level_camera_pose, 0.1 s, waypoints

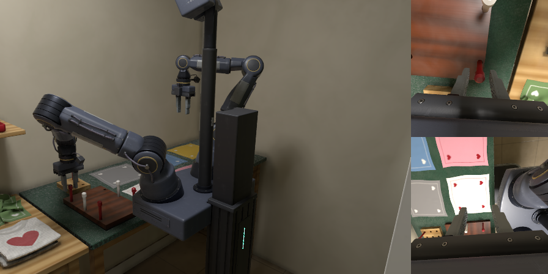R -97 277 1444, 0 100 0, 78 0 -63, 45. L -561 586 1220, 0 100 0, -62 0 -78, 36. Base. Camera 680, 1 27 96, 100 -4 0
R476569611500600500578500437045 L360646555500600500438500422036 B500500500

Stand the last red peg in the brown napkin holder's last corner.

R476569611500600500577500437045 L359640555500600500438500422036
